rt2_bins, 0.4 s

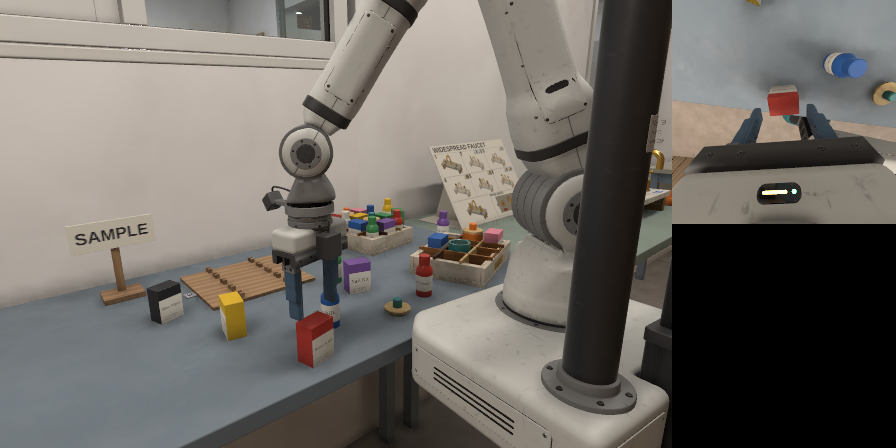R 237 318 95, 0 0 -100, 33 -95 0, 64. Base. Camera -288 583 368, 83 -49 -25, -51 -86 -3

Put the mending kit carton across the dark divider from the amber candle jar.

0 128 128 104 128 128 128 107 128 128 128
